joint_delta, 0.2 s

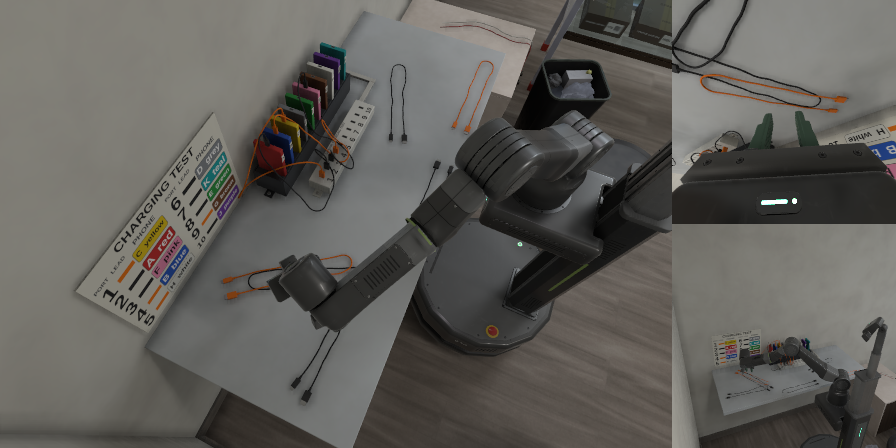R joints -62 63 46 -26 74 -78, 518 539 109, 36 -23 -91, 53 85 0, 32. Torso joints 485. Base. Camera 289 785 991, 20 -41 -89, -90 -44 0

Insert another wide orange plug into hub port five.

R502488565424366385500 B500500500
